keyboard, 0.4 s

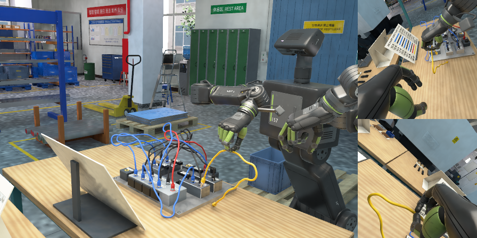R 174 341 1007, -21 97 -11, -69 -22 -69, 0, tips 18 36 107, 19 51 108, 7 45 63, -10 43 56, -22 42 51. L 329 261 828, 8 97 22, 93 0 -36, 34, tips 15 -23 124, 24 -71 125, 6 -71 125, -10 -41 66, -21 -39 60. Base. Camera 612, 1 23 97, 100 -3 0

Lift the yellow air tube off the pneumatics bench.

R> a5 r57 w10 k1 q6 j3 L> x1
